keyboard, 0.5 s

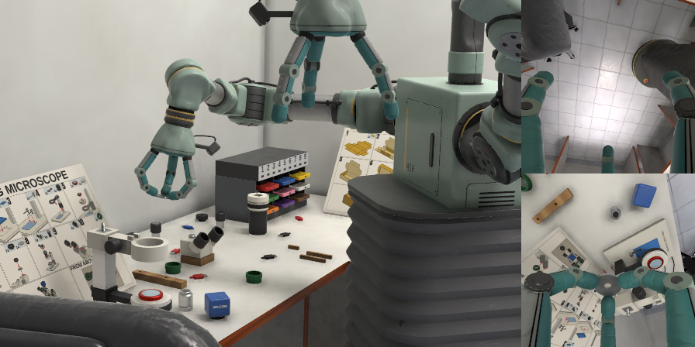R -191 397 1625, -20 97 -11, -1 -12 -99, 26, tips 0 -21 132, 19 10 132, -18 11 133. L 85 133 1043, 1 100 0, -22 0 97, 142, tips 0 82 147, 71 -41 147, -71 -41 147. Base. Camera 638, 0 21 98, 100 -2 0

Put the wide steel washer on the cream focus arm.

R> d5 r3 s2 x15 L> d6 r1 s3 B 25 -29 5.7
